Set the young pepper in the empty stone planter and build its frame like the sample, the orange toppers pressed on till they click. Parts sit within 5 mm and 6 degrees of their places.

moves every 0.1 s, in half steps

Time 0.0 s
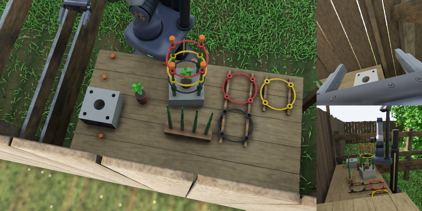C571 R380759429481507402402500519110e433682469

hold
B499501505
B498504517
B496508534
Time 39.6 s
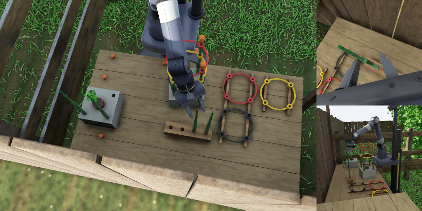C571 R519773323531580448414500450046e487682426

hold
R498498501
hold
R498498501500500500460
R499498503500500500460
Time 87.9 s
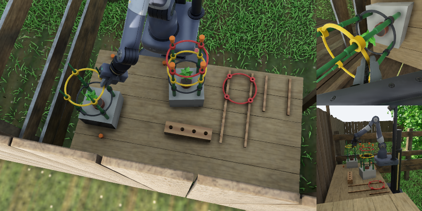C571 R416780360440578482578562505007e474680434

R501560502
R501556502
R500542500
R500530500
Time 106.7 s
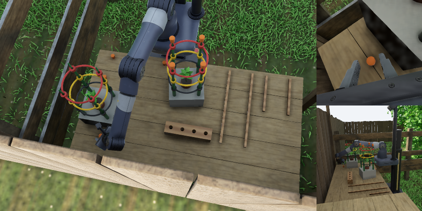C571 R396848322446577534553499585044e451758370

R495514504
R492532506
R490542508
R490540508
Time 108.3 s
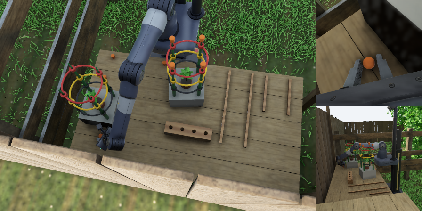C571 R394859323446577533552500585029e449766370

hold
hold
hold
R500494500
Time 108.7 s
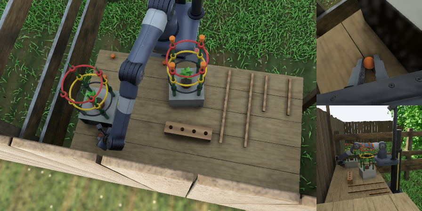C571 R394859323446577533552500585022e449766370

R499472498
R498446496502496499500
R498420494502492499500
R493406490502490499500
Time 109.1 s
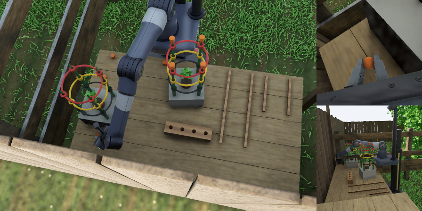C571 R393846322444577532549499587022e449758371

R493398488500488500500
R493394488500486500500
R493394488500484500500
R491392489500484500500
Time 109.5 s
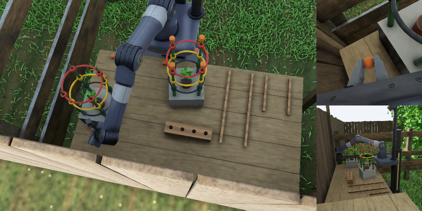C571 R391824318441577525539499592022e451741374

R492394490500484500500
R492394492500482500500
R491392495500480500500
R490390498500480500500
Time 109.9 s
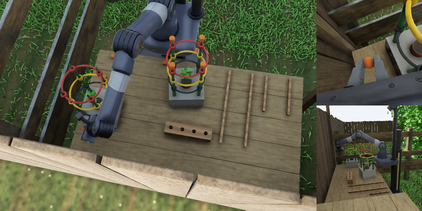C571 R389800317438577517525499597022e452726380

R491392499500480500500
R492394501500478500500
R490394508501476502500
R490394517499476503500
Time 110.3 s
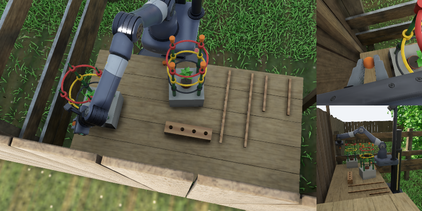C571 R387778317436576506508499600022e454712389

R487396527498474501500
R487400536500474500500
R487408547500472500500
R487414556500472500500
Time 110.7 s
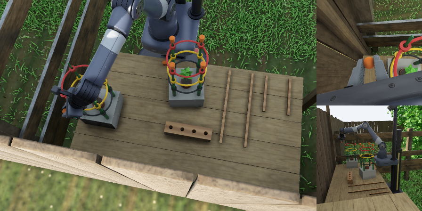C571 R384757325436576492488500599022e457698403

R489424572499470498500
R490440580500470500500
R494462585500472500500
R498484579502474499500
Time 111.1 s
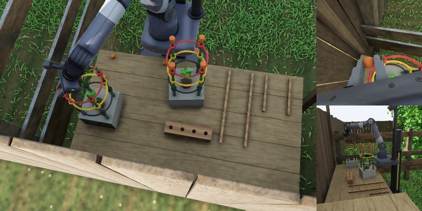C571 R383746342439576478466500594022e462685423

R500506561502476499500
R500522537500482500500
R501518517500490500500
hold
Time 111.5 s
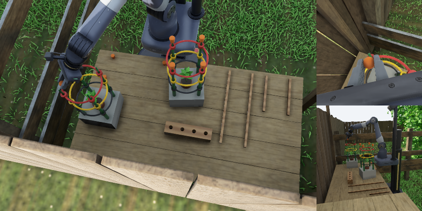C571 R382749349442576472456500590022e464682432

hold
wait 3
R498502501
hold
hold
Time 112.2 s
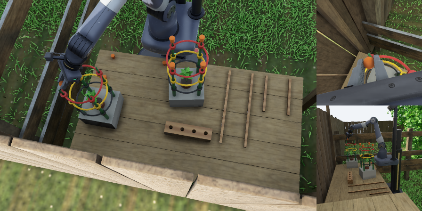C571 R382749349442577472456500590022e464682432

R501498502
hold
R498498501
R482500493
R467502484
R470504485
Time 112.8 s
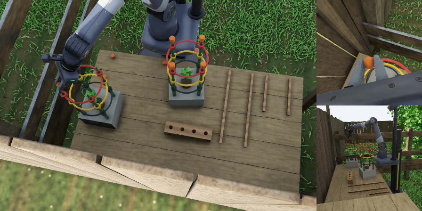C571 R379749347442577472456500590022e462683430

R481504491
R492504497
R497506499
R501510502
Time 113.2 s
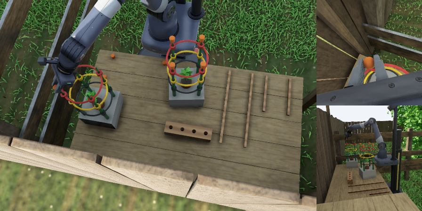C571 R376750345442577472456500590022e460684428

R501514502
R501516502
R501516502
R501510502
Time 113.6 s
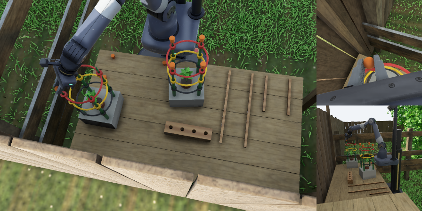C571 R376754346442576472456500590022e459684427

hold
hold
hold
R498506501
R498514501
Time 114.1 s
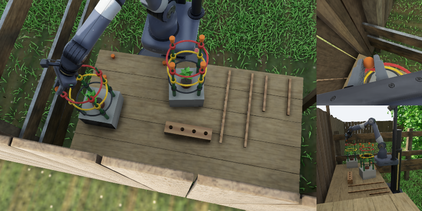C571 R376754345442576472456500590022e459685427

R501520502
R501526502
hold
hold
R499514503
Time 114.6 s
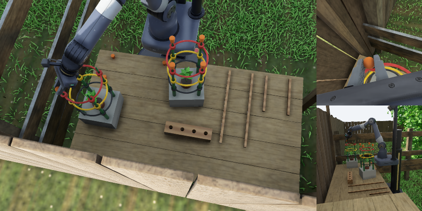C571 R376755346441575471456500590022e459684427

R499504503
R499496503
R499490503
hold
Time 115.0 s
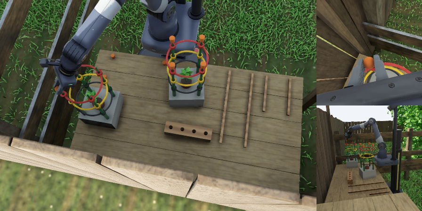C571 R376754346442577472456500590022e459685427

R501492502
hold
hold
hold
R499504503
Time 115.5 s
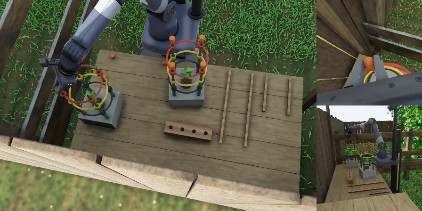C571 R376753346442577472456500590022e459684427

R499510503
R499508503503500501500
R501502502
hold
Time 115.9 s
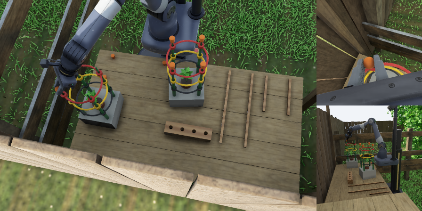C571 R376755346442577472456500590022e459685427

hold
R499502503503500501522
hold
hold
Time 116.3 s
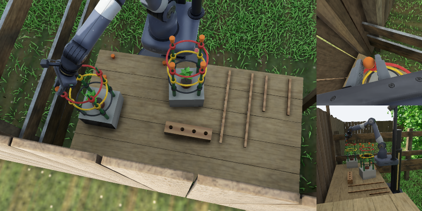C571 R376755346442577472456499590032e459685427

R501498502
hold
hold
R503496501
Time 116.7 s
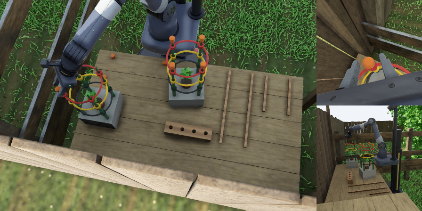C571 R376755346442577473456499590044e459685427

R510478504
R521462509
R542464513
R558474515
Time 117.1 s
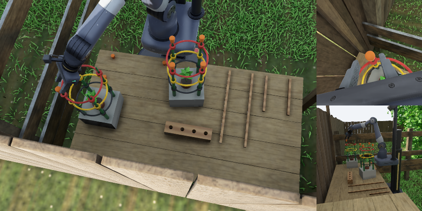C571 R383749348442577473456499590044e463683430

R560486514
R550496511
R529500507
hold
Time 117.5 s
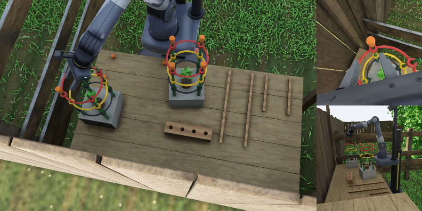C571 R391747350442576473456499590044e469680435

hold
hold
R501500502 B496500500
B486500501
B471500501
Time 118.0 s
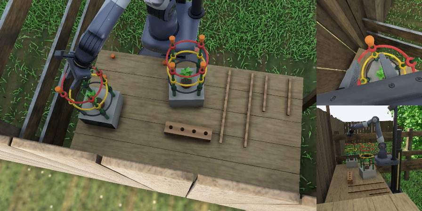C571 R392748351442577473456498590044e469680438

B457500501
B448500500
B442500501
B442500501
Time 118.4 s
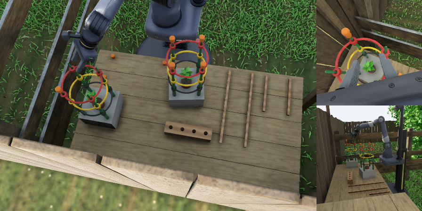C571 R397748373442577472456499590044e474680459

B447500501
B455500501
B467500501
B482500500
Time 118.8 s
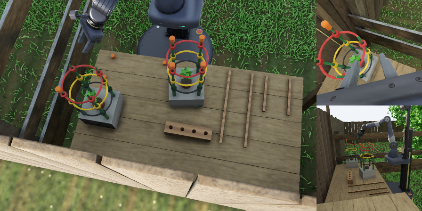C571 R401747391442577472455499590044e478680478

hold
R498502494500500500500
hold
hold
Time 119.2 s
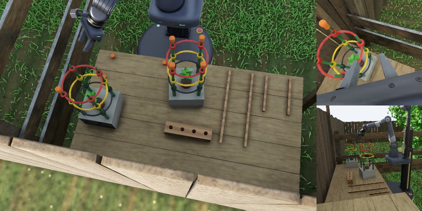C571 R401748392442577472455499589044e478680479

hold
R498524505502504499500
R496552510503508501500
R495578515503510501500
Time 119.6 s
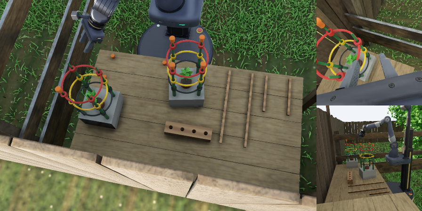C571 R400753394441577475458498591044e477681477

R495592519504512500500
R493598520504512500500
R495602519503512501500
R495604519502510499500
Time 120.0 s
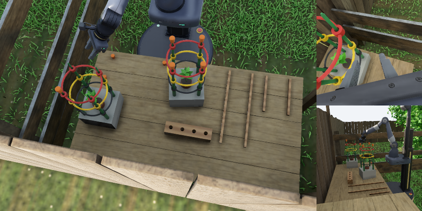C571 R399774398439577482466495594044e472684470

R495604519502510499500
R496602521500510500500
R496602521500508500500
R496602521500506500500
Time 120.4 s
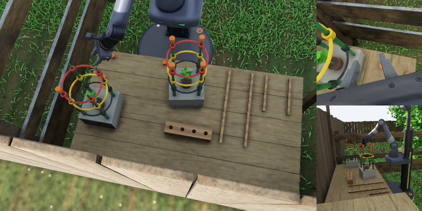C571 R398797402438577487473495596044e465690460

R498604520499506498500
R498602520499506498500
R498602520499506498500
R497600519497504497500
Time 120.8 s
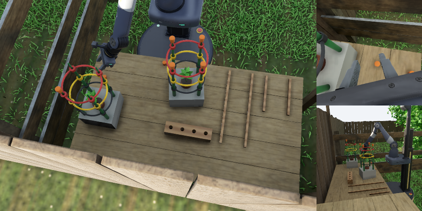C571 R397819406438578490477495597044e457700449

R495602519495504498500
R494594518495502498500
R494584511495502498500
R494568507
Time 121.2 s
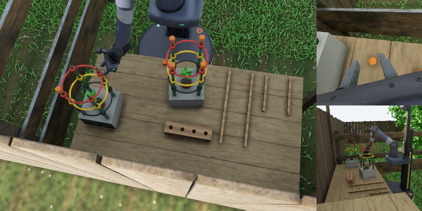C571 R396840409440579488479498598044e447714440

R493550505497500499500
R496524502
R498506501
hold
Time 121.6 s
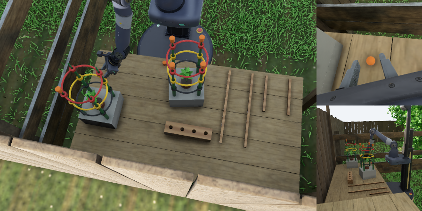C571 R395847410440579488479500598044e444719438

hold
R497516499498500501500
R492536497
R490544498
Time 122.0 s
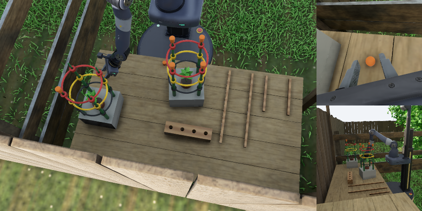C571 R394853409440579487479500598044e443723436

R490540498
R491532499
R494524500
R496512502
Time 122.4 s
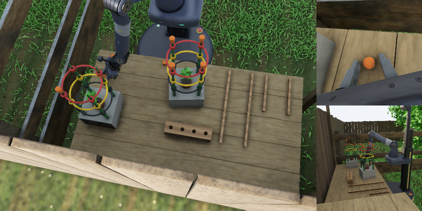C571 R393859409440579487479500598044e440730434

hold
R500498500
hold
R500498500499500498460
R501498502499500498460
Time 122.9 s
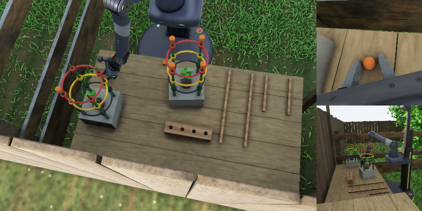C571 R392859409441579487479501598035e439730434

R501498502500500500461
hold
hold
hold
R500494500
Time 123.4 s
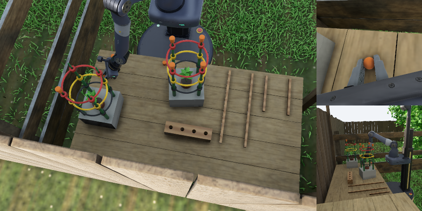C571 R392859409440579487479500598022e439730434

R502472499500502500500
R504444498
R508418492500504500500
R512402488500506500500
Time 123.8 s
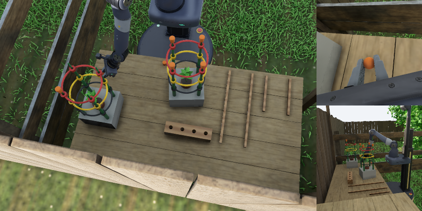C571 R393848408440579488481500598022e443721437

R515394485500506500500
R517392484
R519390479500502500500
R522392480
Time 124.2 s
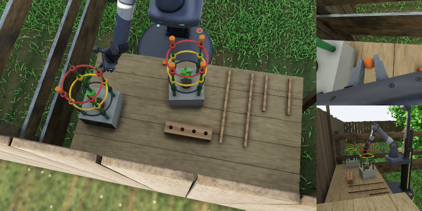C571 R397825404440579489483501599022e454704445

R520394481
R520390481500498500500
R520392481500496500500
R522394480500494500500
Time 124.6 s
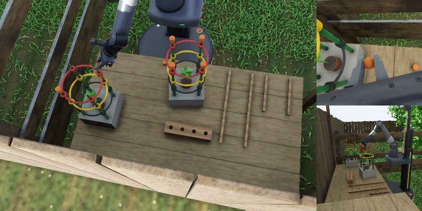C571 R401802399440579488482501598022e465692456

R521394478500494500500
R521392478500492500500
R520392476500490500500
R520394474502488499500
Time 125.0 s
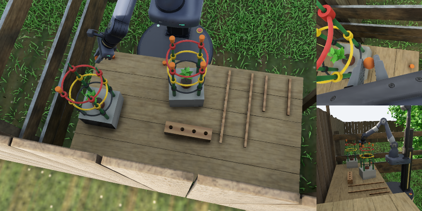C571 R406778394441579485476501597022e473685466

R520394470502486499500
R518396464500486500500
R515402453500482500500
R511408439500478500500
